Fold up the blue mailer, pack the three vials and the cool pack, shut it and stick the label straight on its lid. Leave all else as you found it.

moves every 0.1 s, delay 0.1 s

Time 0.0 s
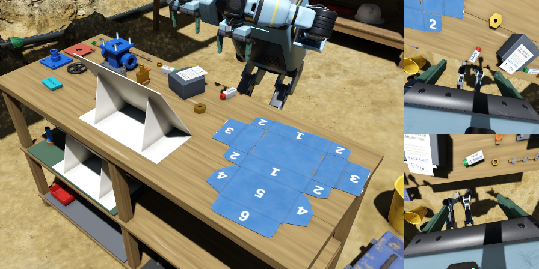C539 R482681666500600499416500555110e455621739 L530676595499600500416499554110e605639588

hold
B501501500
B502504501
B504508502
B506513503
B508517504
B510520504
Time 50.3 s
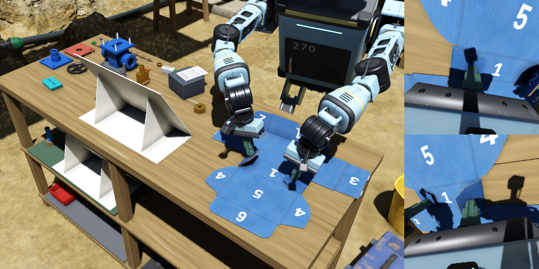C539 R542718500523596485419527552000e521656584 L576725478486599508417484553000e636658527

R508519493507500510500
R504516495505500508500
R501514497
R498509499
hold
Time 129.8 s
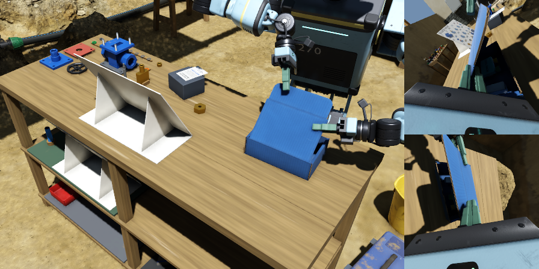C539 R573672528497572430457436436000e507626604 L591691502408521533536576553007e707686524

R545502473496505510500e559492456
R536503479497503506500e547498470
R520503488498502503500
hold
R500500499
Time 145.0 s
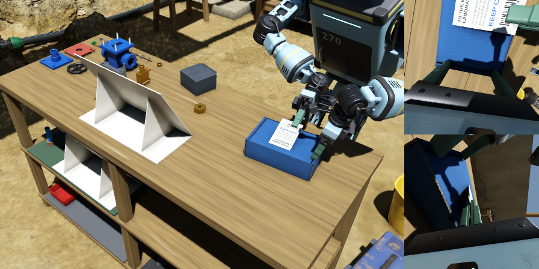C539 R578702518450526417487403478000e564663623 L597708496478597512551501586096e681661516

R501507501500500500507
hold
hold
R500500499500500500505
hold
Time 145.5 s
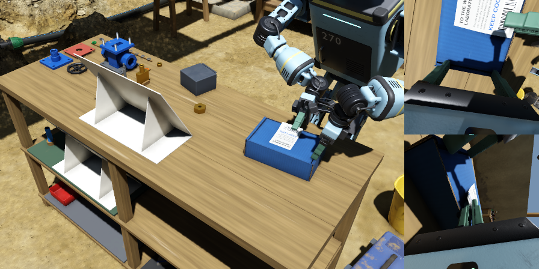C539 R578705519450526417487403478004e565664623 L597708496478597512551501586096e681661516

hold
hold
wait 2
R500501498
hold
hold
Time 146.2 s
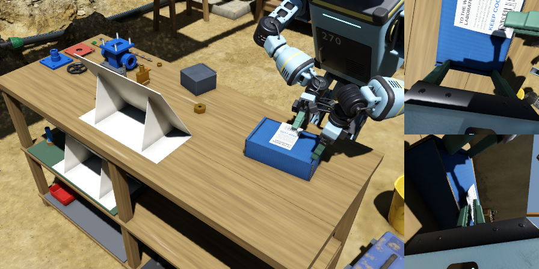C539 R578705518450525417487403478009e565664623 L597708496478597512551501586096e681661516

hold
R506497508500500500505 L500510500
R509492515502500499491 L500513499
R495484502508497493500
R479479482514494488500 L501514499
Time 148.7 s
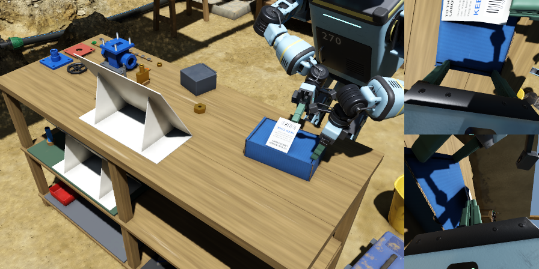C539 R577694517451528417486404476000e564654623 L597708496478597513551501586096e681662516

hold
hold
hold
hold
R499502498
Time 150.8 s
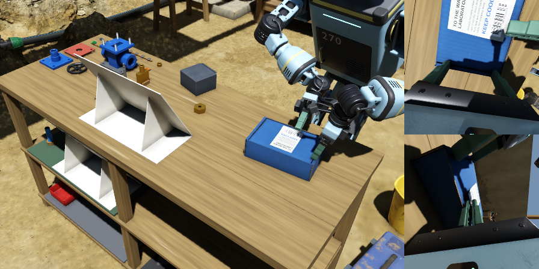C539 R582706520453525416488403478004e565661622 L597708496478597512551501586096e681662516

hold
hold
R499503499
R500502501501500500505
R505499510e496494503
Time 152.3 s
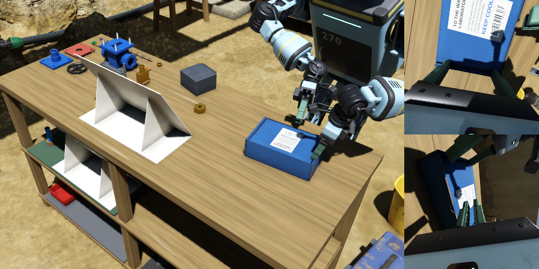C539 R581698521463538415487407464007e559651626 L597708496478597512551501586096e681662516

R474508460511491495500e513493490
R477506465510492496500
R481505471508493496500e517503487
R490502482e507514496
Re499517501
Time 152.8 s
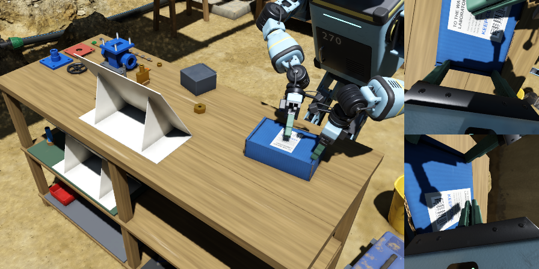C539 R569700504478554419486416448003e566650621 L597708496478597513551501586096e680662516

Re496518503
R499501498e496518504
Re497519504
Re499519503
R496504494501499500495
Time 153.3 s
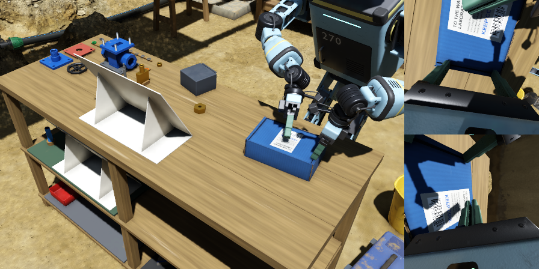C539 R569701503478554419486416447003e565659622 L597708496478597513551501586096e680662516

R490508486503497499500
R488511480505496498500
R490514484503497498500
R495516491
R497512496
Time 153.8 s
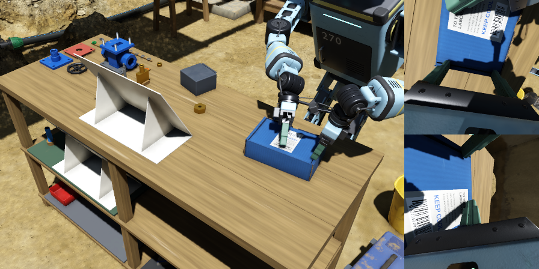C539 R565705497483559421487419443000e574663617 L597708496478597513551501586096e680662516

hold
R499506498
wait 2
R500506500
R502506502
R506506509
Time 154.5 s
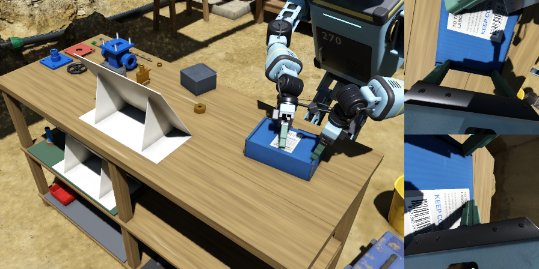C539 R565706497483558420487418444000e575665617 L597708496478597513551501586096e680662516

R511507516
R514507521
R515507522
R514507521
R514507521
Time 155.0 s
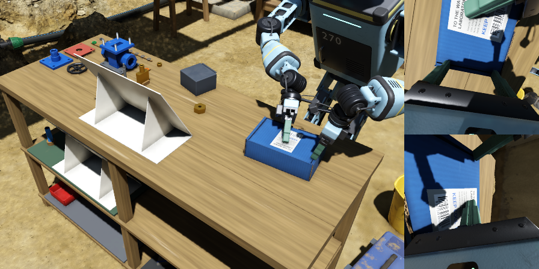C539 R570706505483557420488418444000e564664623 L597708496478597513552501586096e681662516

R514507521
R514507522
R514507522
R514507520
R510506513
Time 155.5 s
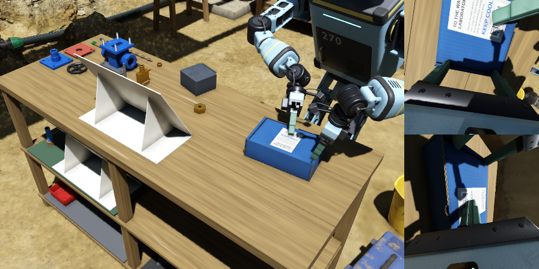C539 R576707516482557420488418444000e557666630 L597708496478597513552501585096e680662516

R505506506
hold
hold
R496485511502502499500 L502498499
R489466523502504499500 L505482499500500500504e507490498
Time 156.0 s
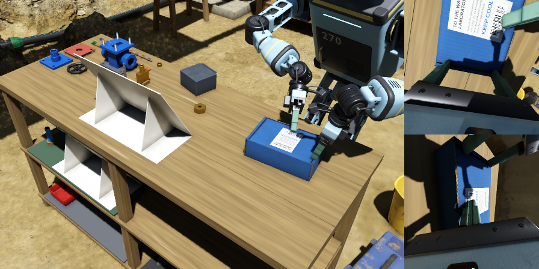C539 R578707519483557420488418444000e555666632 L597708496478597513552501585096e680662516

R480467536501507499500 L516471503499500506500e529489494
R476485547501509499500 L530471507499500511505e552494493
R472497553501509499500 L539476508499501514500e564499496
R469500554501509500500 L541478508499502515505e566498501
R468503555502510500500 L541479509500502515500
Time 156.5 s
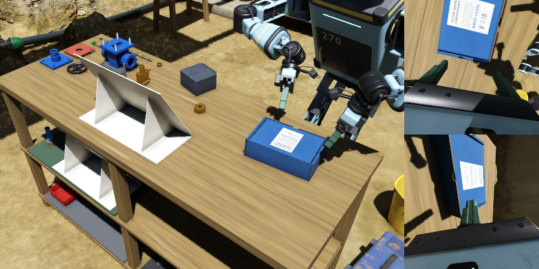C539 R568696539474559424479420444000e542660647 L609695498466593511552509585105e700658514

R469503556501510499500e481497546 L539480509500502514500
R470502556501510499500 L525488506500501508500
R469502556501510500500 L508496502
R468503556501510500500
R468503556501510499500e493496555
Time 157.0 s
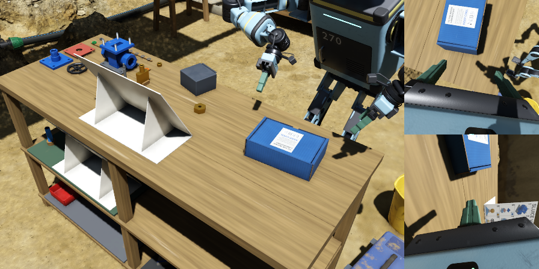C539 R551697569461561431469421447000e532659673 L624687502449585510551521584110e724657518

R470502556501510499500
R470501556501509500500
R470502555501509500500
R470503554501510499500
R469503553501510499500e514495552 L500501500
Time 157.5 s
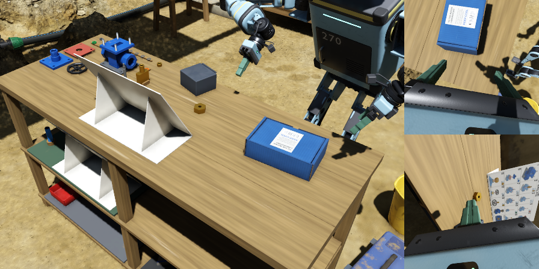C539 R533698600450562440460422453000e531658704 L624687502449586510551520584110e724657518

R469504551501509500500e517494550
R473511544501508500500e517498541
R476519536501507500500
R478526525501506500500
R480531516501504499500
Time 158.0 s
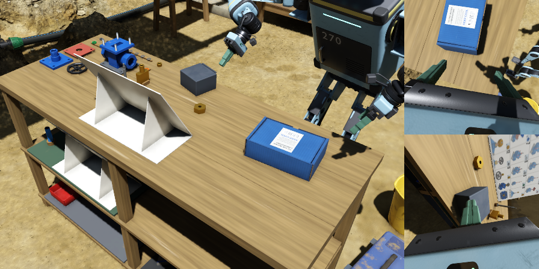C539 R517702625441563449452423459000e539657728 L624687502449586510551520584110e724657518

R481535512501504500500 L500501500500500501500
R483534510500504500500 L500500500
R490521506500502500500 L500500500500500500500
R497507502
hold
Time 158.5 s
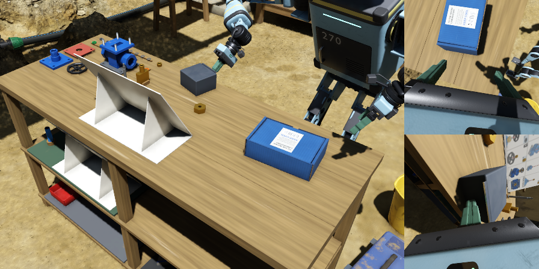C539 R508718631438564454449423461000e541661730 L624687502449585510551520584110e724657518

hold
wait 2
R500499500
R500498501
hold
hold
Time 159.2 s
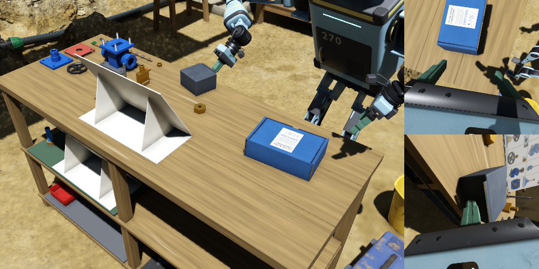C539 R508718632438564454449423461000e541661731 L624687502449585510551520584110e724657518

hold
R493500495
R486500490
R484501488
R479501486
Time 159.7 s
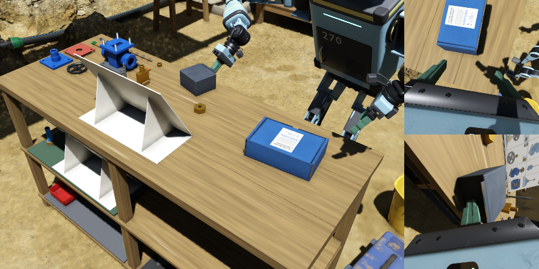C539 R506718630439565455448424461000e540661729 L624687502449585510551521584110e724657518

R477502486e493498487
R474502484
R498503498500500499510
R499503499500500499505
hold
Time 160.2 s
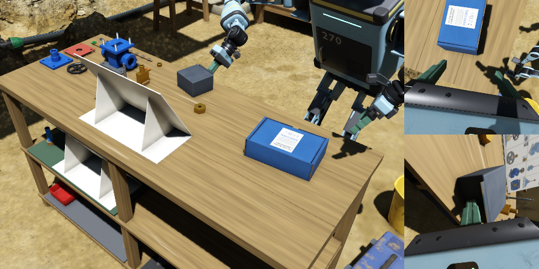C539 R504718629439566455447425461001e539661727 L624687502449585510551520584110e724657518

R499501499
hold
R502499500
R512493505500500501500
R521484508500500501520
R524473502501500499500
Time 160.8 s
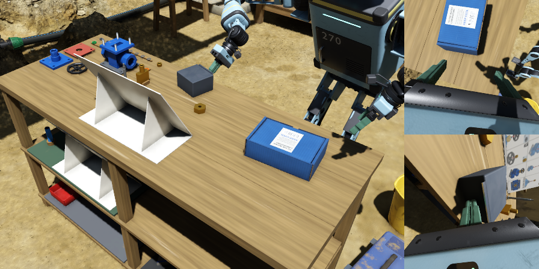C539 R506717629439565455448424461000e539661728 L624688502449585510551520584110e724657518

R522466493502500497540
R520464486503499496527
R518465483503500496540
R516469482503500497532
R514472482503500497540e489487474
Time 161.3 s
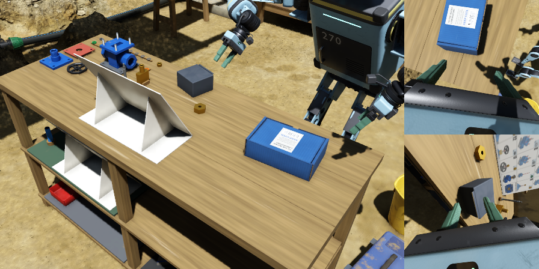C539 R518699625442569457445428458060e538656725 L624688502449585510551520584110e724657518

R513474482503500496535
R511478484502500497500
R507489491
hold
R499500500500500500500
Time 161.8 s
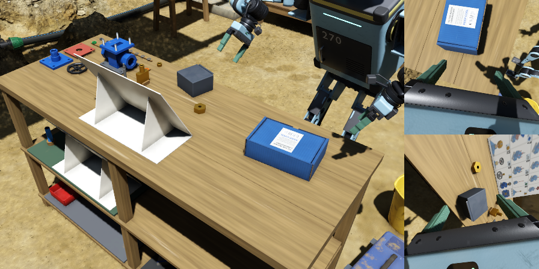C539 R525687617446574460441433455110e533651713 L624688502449585510551520584110e724656518

R499500500
hold
hold
hold
hold
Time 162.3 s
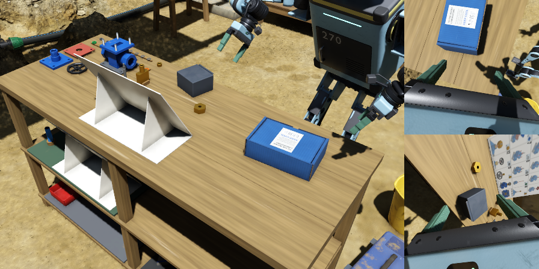C539 R524687617446574460441433455110e533651713 L624688502449585510551520584110e724656518

hold
hold
hold
hold
hold
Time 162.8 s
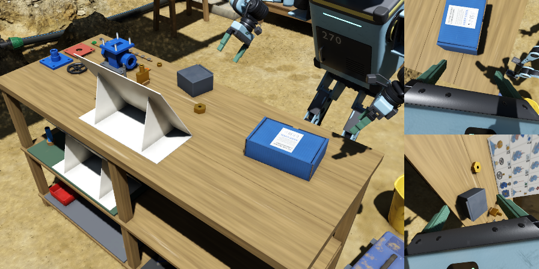C539 R524687617446574460441433455110e533651713 L624688502449585510551520584110e724656518

done
